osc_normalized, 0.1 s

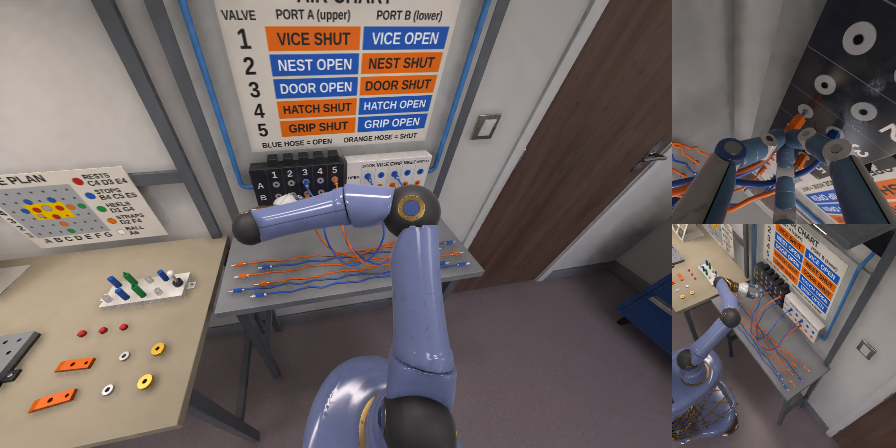R 603 130 204, 79 -49 -37, 33 -16 93, 1, tips 0 -7 147, 7 5 147, -8 6 148. Base. Head -10 41. Camera 23 136 618, 74 -13 -66, -18 -98 0

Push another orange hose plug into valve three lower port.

[0.013, 0.001, -0.002, 0.000, 0.000, 0.000, 1.00, 0.000, 0.000, 0.000, 0.000, 0.000, 0.000, 0.000, 0.000, 0.000, 0.000, 0.000, 0.000, 0.000, 0.000]
